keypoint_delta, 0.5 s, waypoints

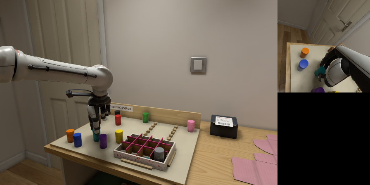R -210 337 738, 0 100 0, -34 0 94, 26, tips 22 41 176, 33 88 177, 9 88 178, -14 57 90, -30 56 82. Base. Camera 410, -1 22 98, 100 2 0

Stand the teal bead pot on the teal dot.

R514448490494500514505500485t502528492i498487496m499485494r499501492l500502494
